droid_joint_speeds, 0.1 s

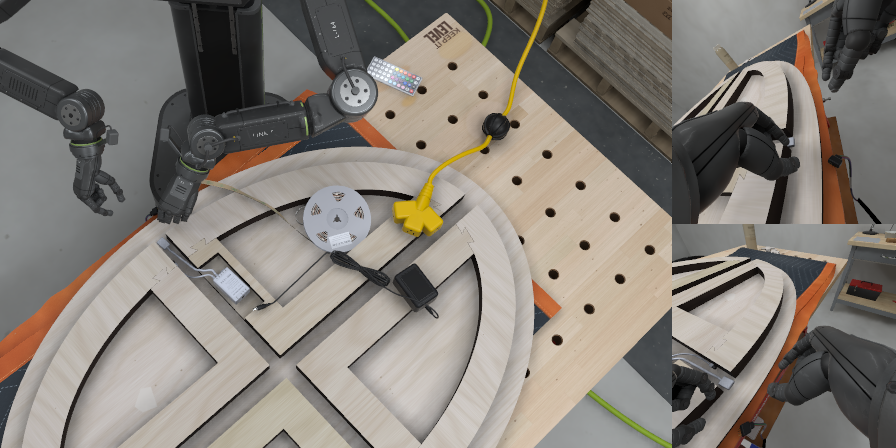R joints 69 51 -84 118 -146 65 -54, 542 -122 104, 23 57 -79, 82 -55 -16, 12, tips 12 22 105, 13 56 105, 5 37 62, -9 34 56, -18 33 50. L joints 68 29 -84 104 36 -59 69, 536 -20 73, 3 -22 -97, -95 30 -9, 9, tips 13 -24 104, 13 -56 105, 5 -37 61, -8 -34 55, -18 -33 50. Torso joints 812. Camera 1195 257 1643, -39 4 -92, -5 100 6

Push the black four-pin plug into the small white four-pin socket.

[0.00, 0.00, 0.01, 0.00, 0.01, 0.00, -0.01, 0.85, 0.000, 0.000, 0.000, 0.000, 0.000, 0.000, 0.000, 0.000, 0.000, 0.000, 0.000, 0.000, 0.000, 0.000, 0.000, -0.26, -0.13, -0.11, 0.33, -0.98, -0.59, 0.90, 0.89, 0.000, 0.000, 0.000, 0.000, 0.000, 0.000, 0.000, 0.000, 0.012, 0.000, 0.000, 0.000, 0.000, 0.000, 0.000, -0.002]
